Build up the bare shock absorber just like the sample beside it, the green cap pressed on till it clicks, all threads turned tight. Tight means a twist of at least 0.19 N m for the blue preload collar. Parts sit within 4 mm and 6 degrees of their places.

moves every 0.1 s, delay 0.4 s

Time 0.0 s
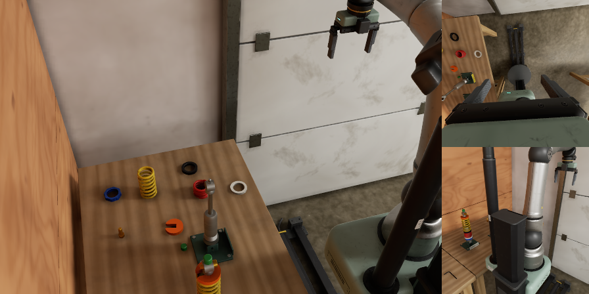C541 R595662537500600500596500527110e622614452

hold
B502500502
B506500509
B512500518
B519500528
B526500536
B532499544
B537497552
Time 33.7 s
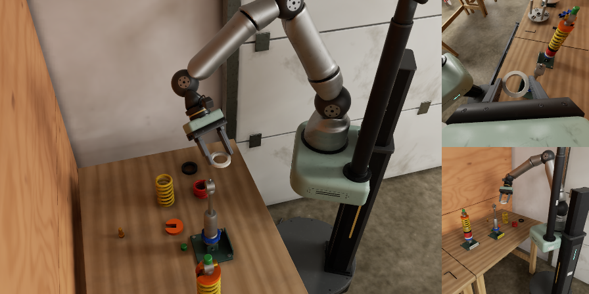C541 R500707472543571444420500440057e545625545

R495502486
R497502492499501500500
R498501496
hold
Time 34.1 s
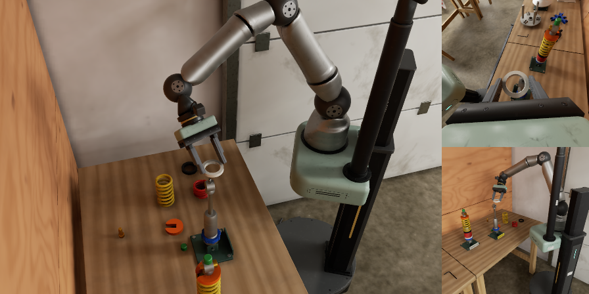C541 R495704459541571442418500443057e540627540

R500500500
hold
hold
R500502500
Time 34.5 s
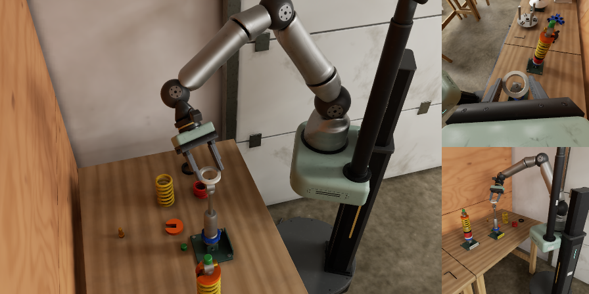C541 R494705454540570441417500444057e538629538

R500505500
R500514500
R500523500
R500534500
R500541500
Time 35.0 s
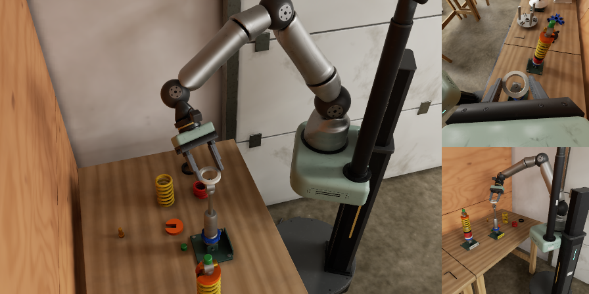C541 R494705454540570441417500444057e538629538

R500544500
R500545501
R500545501
R500545500
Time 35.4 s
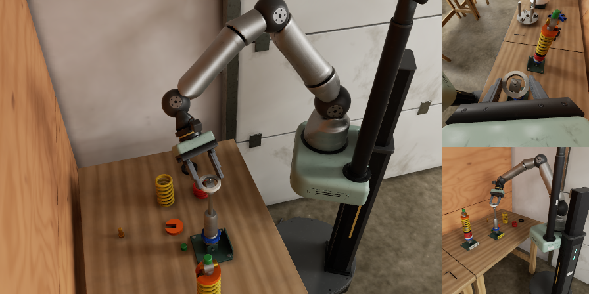C541 R494715454540570441417500444057e534632538

R500545500e480522495
R500545500
R500543500
R500541500
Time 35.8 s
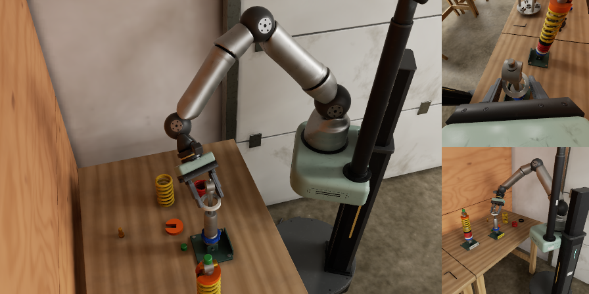C541 R494735454540570441417500444057e524640538

R500534500
R500526500
R500516500
R500509500
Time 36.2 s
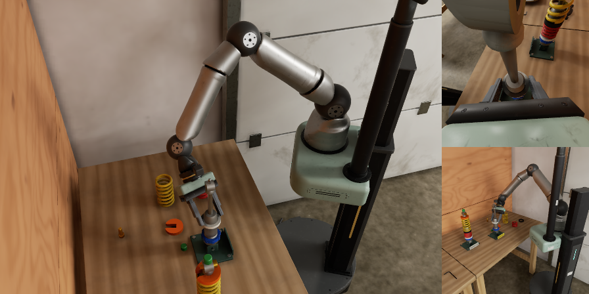C541 R494754454540570441417500444057e515651537

hold
hold
R500500500500500500523
hold
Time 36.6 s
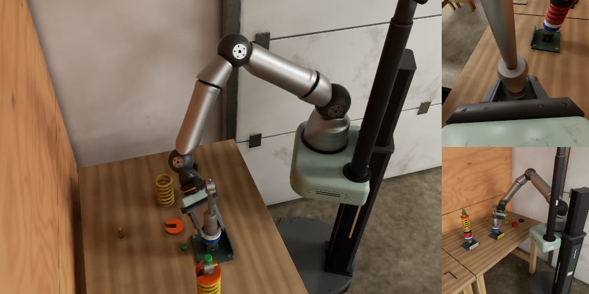C541 R494766454540570441417500444057e510659536

hold
hold
hold
hold
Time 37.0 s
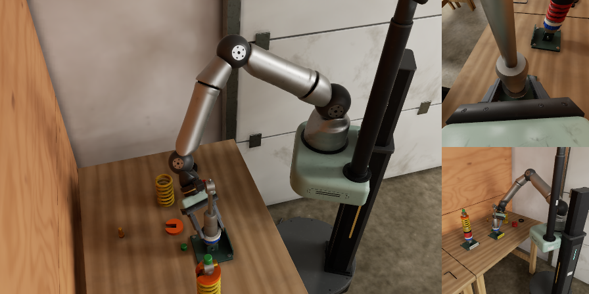C541 R494767454540570441417500444075e510659536

R497499504
R494499509
R490498518
R487497527
R485497536500499500500e502495516
R487498543
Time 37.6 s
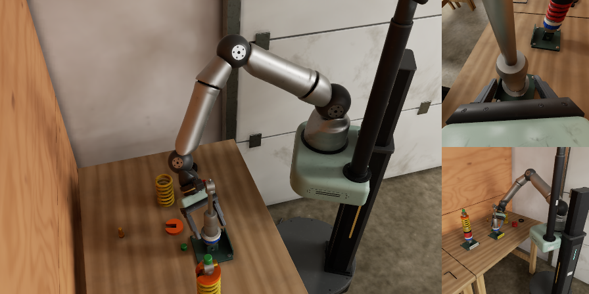C541 R493767456540570441417500444080e510659537

R491500548500499500500
R494503552500499500500
R496506552500498500500
R497508551
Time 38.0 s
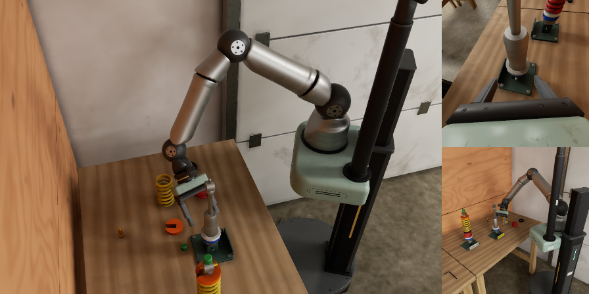C541 R487766469540570441418500443080e510658542

R498509548500498500500e502503519
R498509543e502503516
R498508534501499500500
R499507527
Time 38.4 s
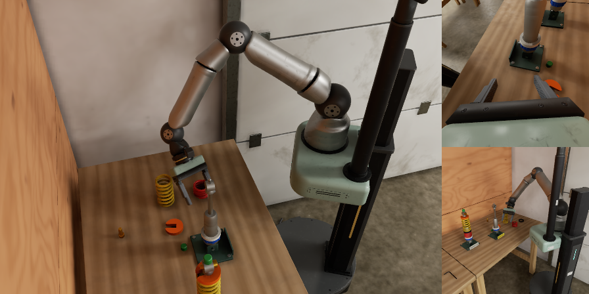C541 R485767491541570442419499442080e511657554

R499506518
R499504511
R500502505
hold
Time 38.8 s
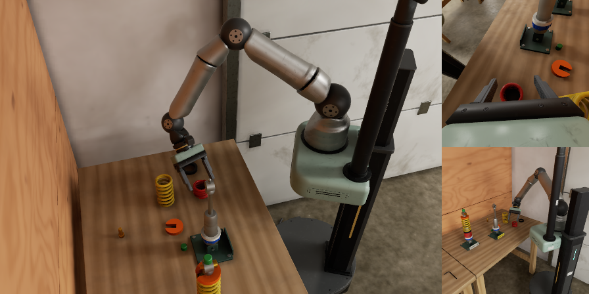C541 R484771509542571443420500440080e512659562

hold
hold
R500503500
R500508500
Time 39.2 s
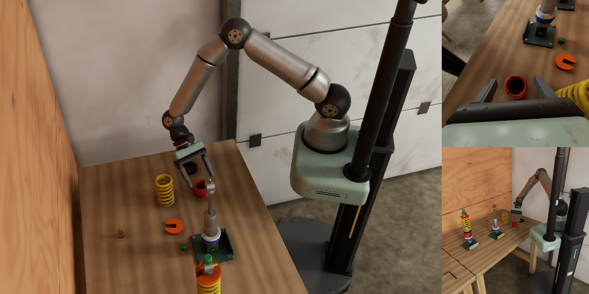C541 R484773513542571443420500440080e512660565

R500515500
R500519500
R500518500
R500516500
R500511500
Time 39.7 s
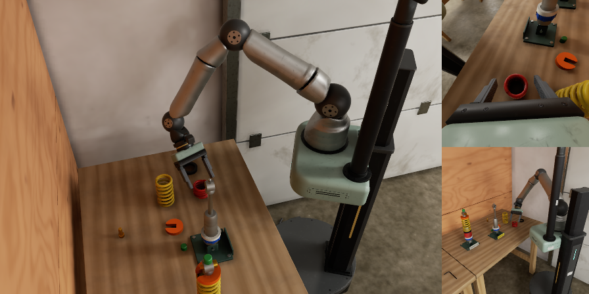C541 R484775513542571443420500440080e512661565

R500506500500500500460
R500502500500500500460
R500500500500500500460
R500499500500500500490
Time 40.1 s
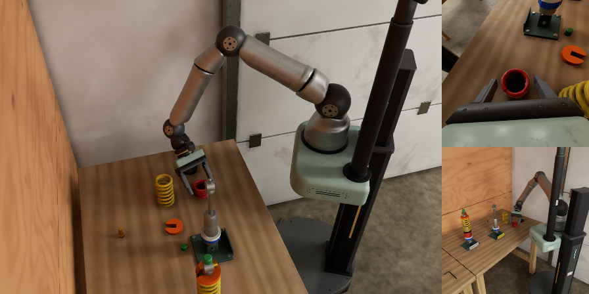C541 R484783513542571443420500440080e509667566

R500499500500500500490
R500499500500500500490
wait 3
R500495499
R500488498
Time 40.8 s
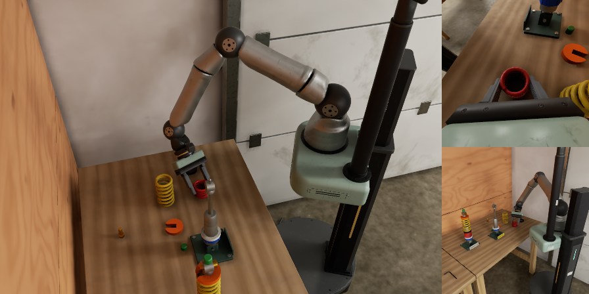C541 R484783513542571443420500440058e508668566

R501478495
R501467493500501500500
R501458490
R501454487499501500500e518468490
R502453483
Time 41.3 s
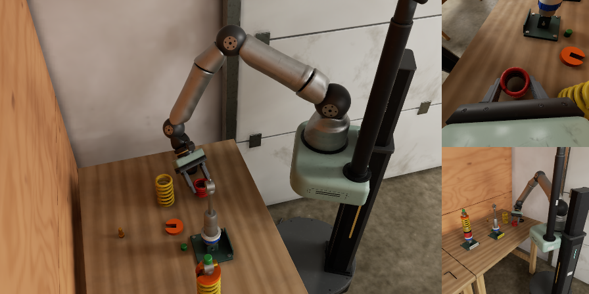C541 R485780512542571443420500440058e509666566

R503453481500501499500
R503453479500502499500
R503455476
R503456474500501500500
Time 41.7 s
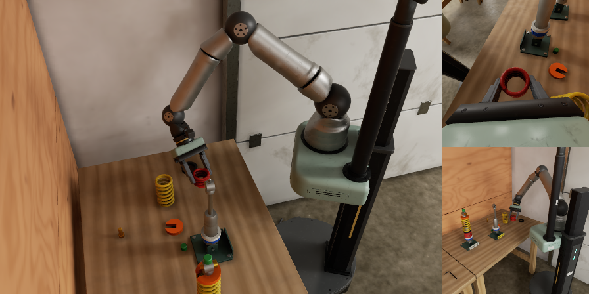C541 R485762507541571442419499442058e516654563

R503456473
R504456473499501500500
R504456473499501500500
R504456473500501500500
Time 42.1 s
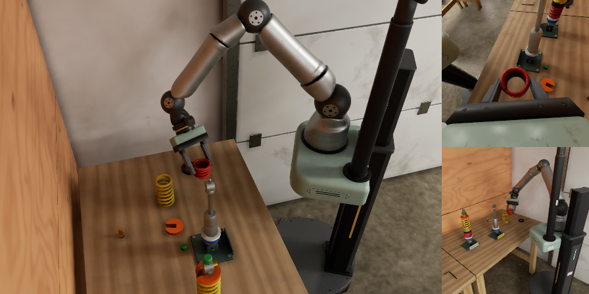C541 R486742497540571442418500443058e525642558

R503458473500502500500
R504461472
R505466471
R506473469500501499500
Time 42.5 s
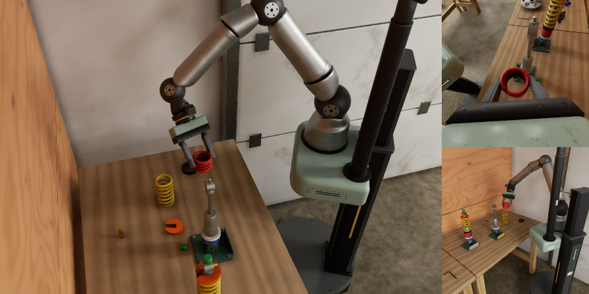C541 R488722485539571441417500444058e533633552

R506479468
R506487469499501500500e504498486
R506493472
R505497477
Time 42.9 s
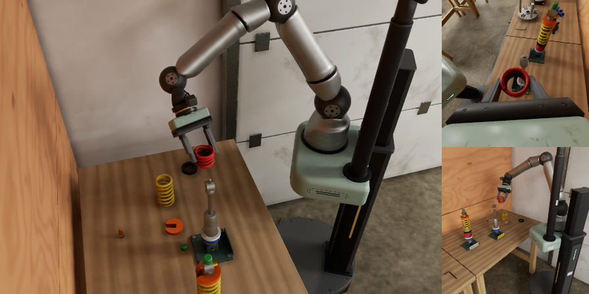C541 R490706472538571441416500446058e540628547

R504500482500501500500
R503501488
R502500492
R501500497
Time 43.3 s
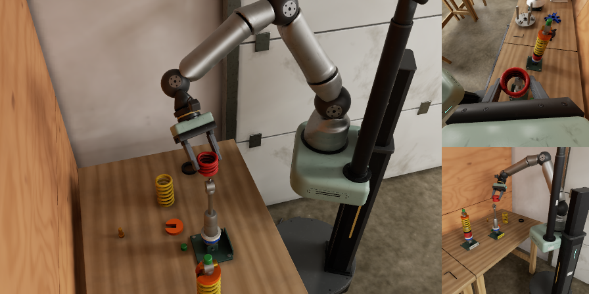C541 R493701459538571440415500447058e541627541

hold
hold
hold
R500501500
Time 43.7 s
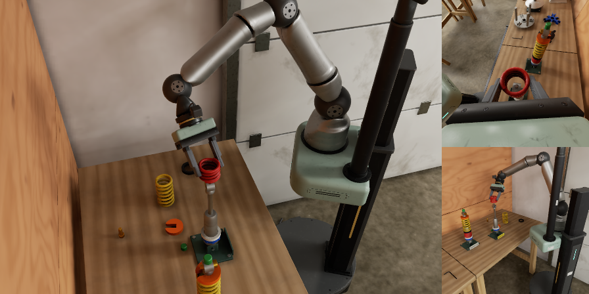C541 R494702454537571440415500448058e541627539

R500504500
R500512500
R500521500
R500531500
R499538501499500500500
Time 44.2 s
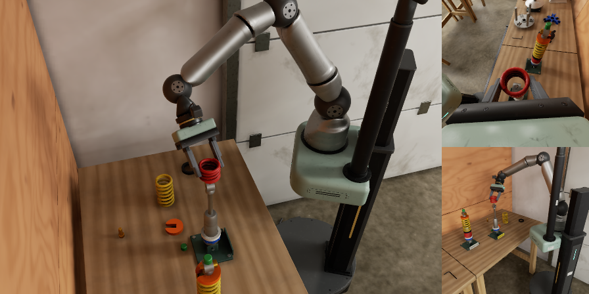C541 R494702454537571440415500448058e541627539

R500543501
R500543501
R500543500
R500543500
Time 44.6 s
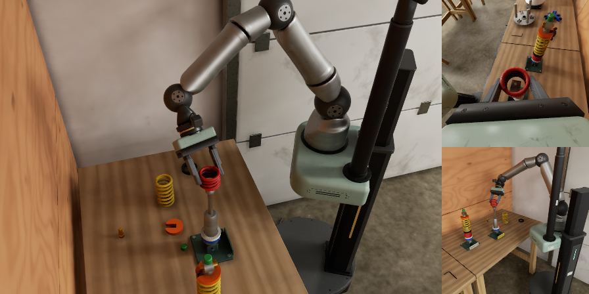C541 R494711454537571440415500448058e537630539

R500543500
R500543501
R500541501e481522495
R500538500
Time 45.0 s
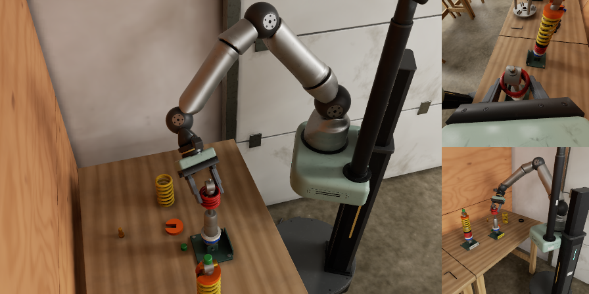C541 R494730454537570439415500448058e527637539

R501531500
R500525501
R499515501
R500507500
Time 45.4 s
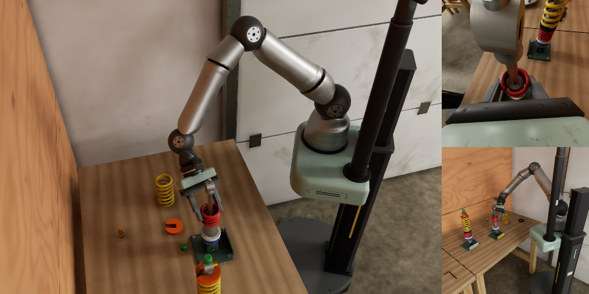C541 R494750455537570439415500448058e518647538

R500502500
hold
hold
R500500500500500500522
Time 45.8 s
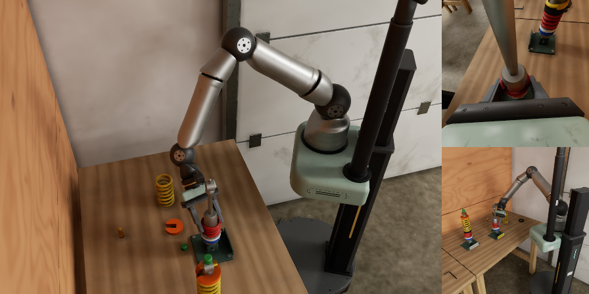C541 R494761454537570439415500448058e513654537

hold
hold
hold
hold
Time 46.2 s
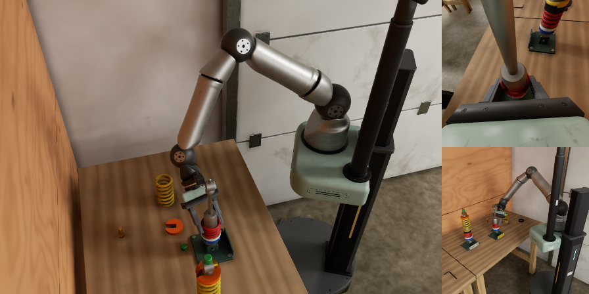C541 R494762454537570439415500448058e512655537

hold
R497500505
R494499510500501500500
R489499520
R485499529500502500500
R483501538500503500500
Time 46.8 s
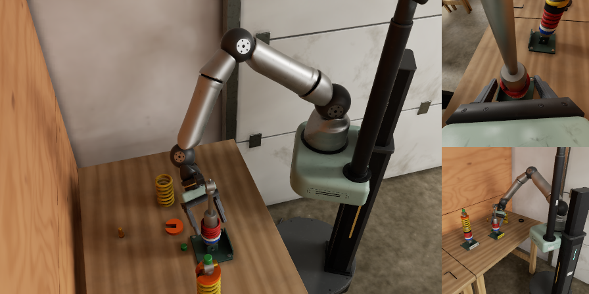C541 R494762455537570439415500448080e512655537

R484503544500503500500
R487506547500504500500e502499525
R490508549500504500500e503500525
R492509549500504500500e503501527
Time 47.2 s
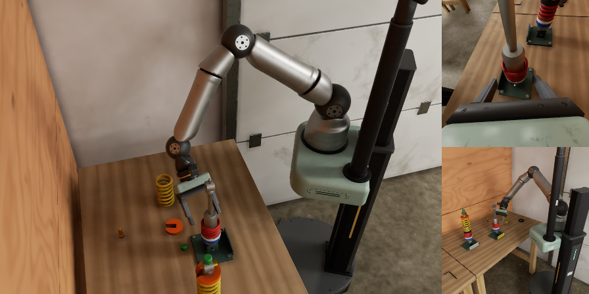C541 R488761465535570438413500450080e513654542

R493511550500505499500e503503528
R493512549500506500500
R493513549500506500500
R492513549500505500500
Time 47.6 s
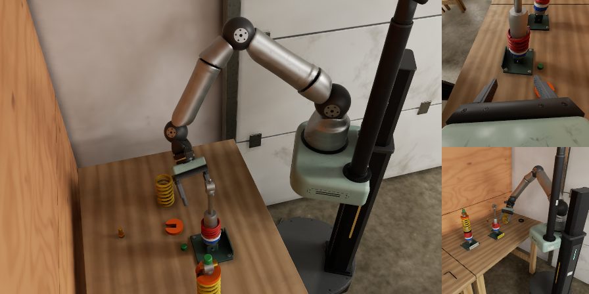C541 R483764486532570436411499455080e514654554

R490514549500505500500
R489515548501506500500
R488515546501506500500
R489514542500506500500e501512517
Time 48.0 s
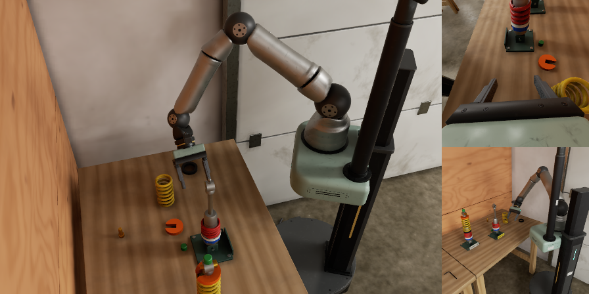C541 R480769508526570434407500463080e515656566

R490513538500505500500e500512515
R491510530501504500500
R493509524501503500500
R496506516500502500500
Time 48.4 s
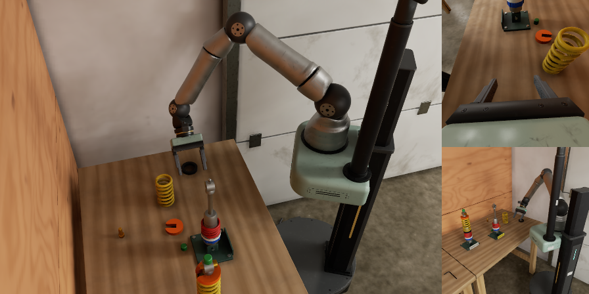C541 R475776528520570432404500471080e516661578

R498503510
R499501504500501500500
R499501501
hold
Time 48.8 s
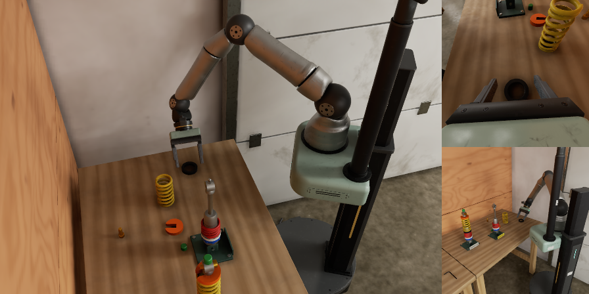C541 R472780541517571431403500477080e516666583

hold
R500502500
R500504500
R500507500
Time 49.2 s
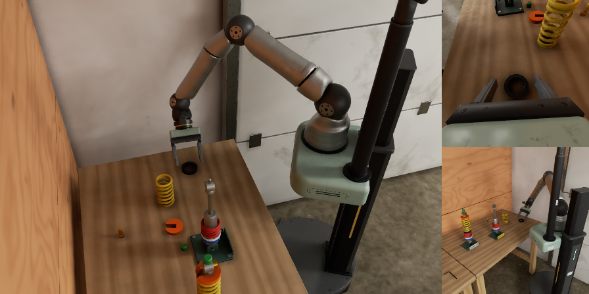C541 R472781543516570431403500478080e517667585

R500509499
R500510499
R500509500
R500506500
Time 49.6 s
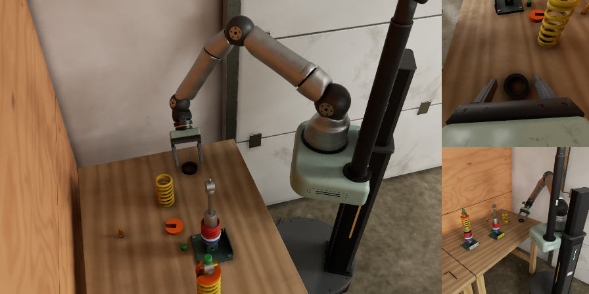C541 R471782543516571431403500478080e516668585

R500504500500500500460
R500501500500500500460
R500499500500500500460
R500499500500500500490
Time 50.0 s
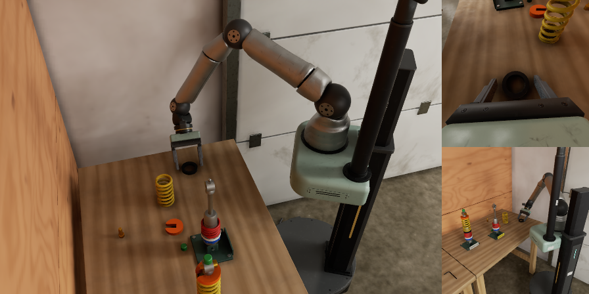C541 R471786543516570431403500478080e515671585

R500500500500500500490
R500500500500500500490
hold
hold
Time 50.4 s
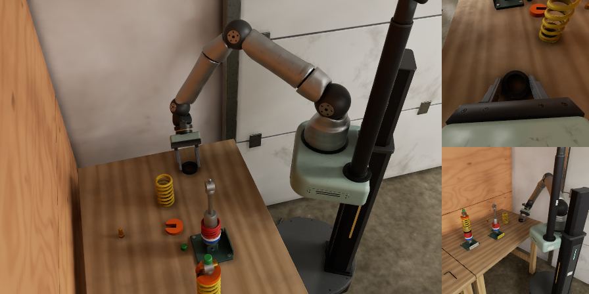C541 R472786543516570431403500478058e515672586

hold
R500495498
R501489495500499500500
R503479490500498500500
R504469485500498500500
R505460480500497500500e511467483
R506456476500496500500
R507456473500496500500
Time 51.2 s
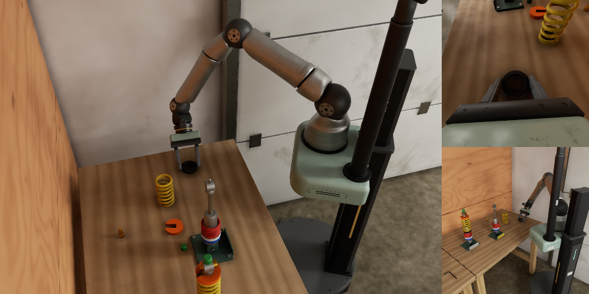C541 R472784542516570431403500477058e515670585

R507457472500497500500
R507458470500497500500
R508459467499497500500
R508461466499497499500
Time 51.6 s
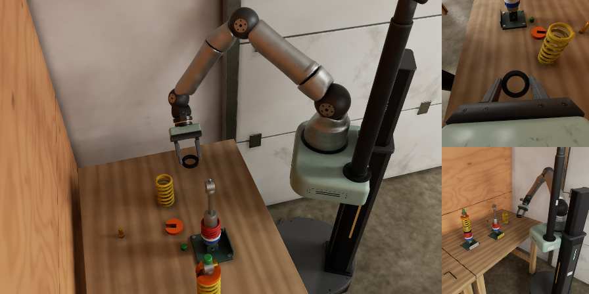C541 R474768533519571432404500473058e520656578

R508462466500497499500
R508462464500497500500
R509462464500497500500
R508462464499497500500e516482478
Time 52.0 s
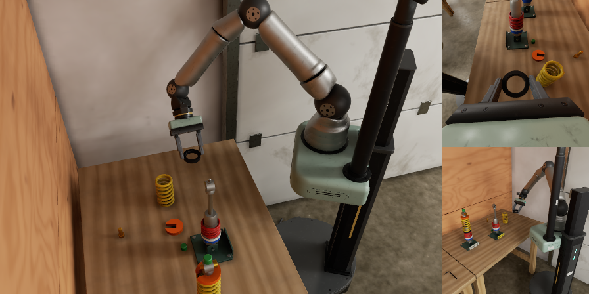C541 R477749520522571433405499469058e527644570

R508462464499498500500
R508462464500498500500
R508463465500497500500
R509466463
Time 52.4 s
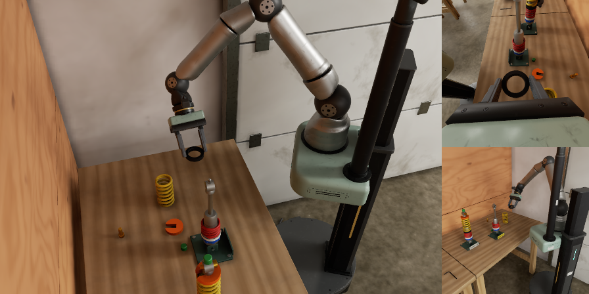C541 R481732504525571434407500464058e534634561

R509470462499497500500
R511476460500497500500
R511483459500497500500
R512490460
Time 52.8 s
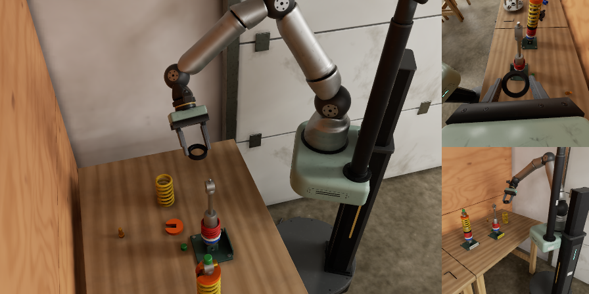C541 R484716489527571435408500461058e541628553

R511496463499498500500
R509500469
R508503475500499500500
R506503483500499500500
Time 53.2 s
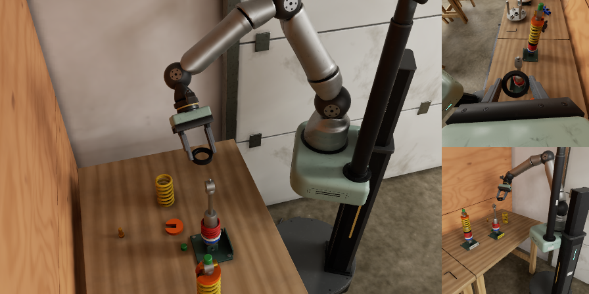C541 R489705471530571436410500457058e544625546

R503502490
R501500496
hold
hold
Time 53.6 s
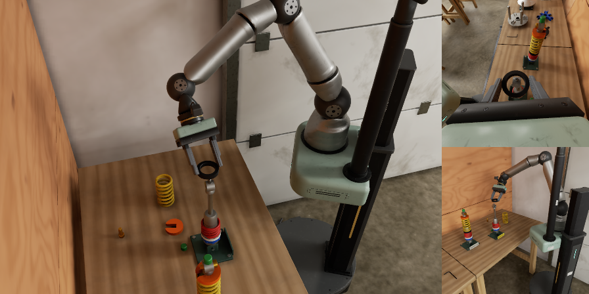C541 R493704457532571437411500455058e542626541

hold
R500502500
R500505500
R500512500
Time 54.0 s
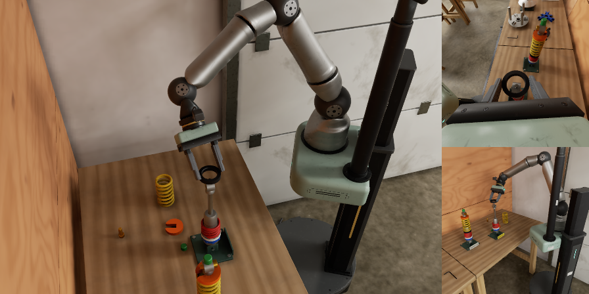C541 R494705454532571437411500454058e541627540

R500521501499500499500
R500531500
R499538500
R500542500
R500543500
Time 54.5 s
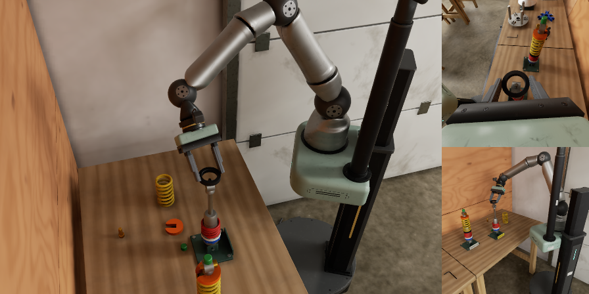C541 R494707454532571437411500454058e540627540

R500544500
R500543500e480518496
R500541501
R501538501
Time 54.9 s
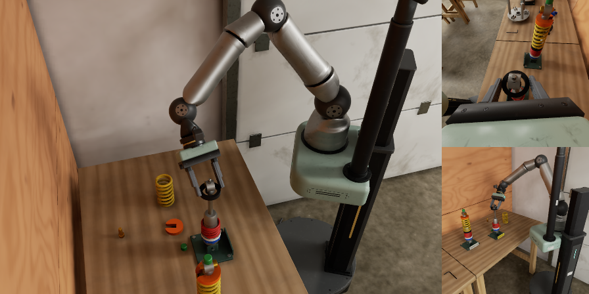C541 R494723454533570436411500454058e532633541

R500531500
R500524500
R500515500
R500507500
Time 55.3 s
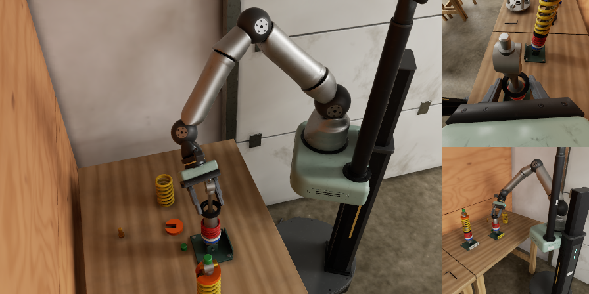C541 R494742454533570436411500454058e523642540

R500502500
hold
hold
R500500500500500500522
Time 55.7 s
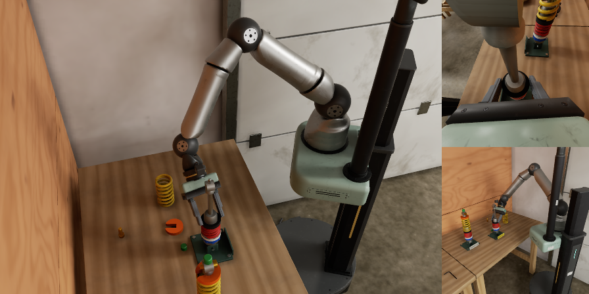C541 R494753454533570436411500454058e517648540

hold
hold
hold
hold
hold
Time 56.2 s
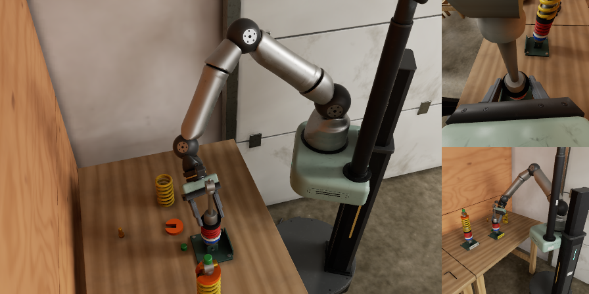C541 R494754454533570436411500454067e517649540

R497500504
R494499510500501500500
R489497520500502500500
R484496527500504500500
R476496534500506500500
R471497539500508500500
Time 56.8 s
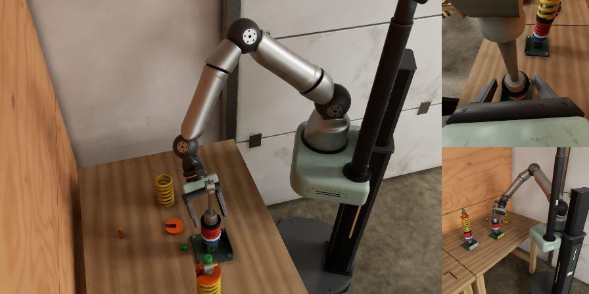C541 R493754455533570436411500454080e517649540

R467498540500510500500
R464501539500511500500e501502517
R462503539501512500500
R463505538501513500500
